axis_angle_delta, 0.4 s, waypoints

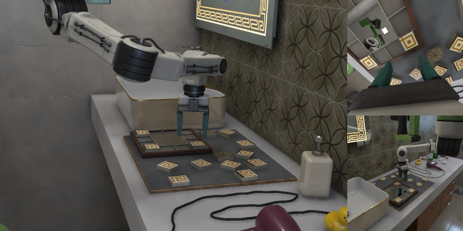R 714 -67 890, -1 -4 -100, 98 -20 -1, 70. Base. Camera 421 -1474 1349, 16 95 -27, 99 -15 3

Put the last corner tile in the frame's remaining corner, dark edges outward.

position: 16.1 -2.2 -2.8; rotation: 0.63 -0.26 -0.73 28.0
base: 0.0 0.0 0.0
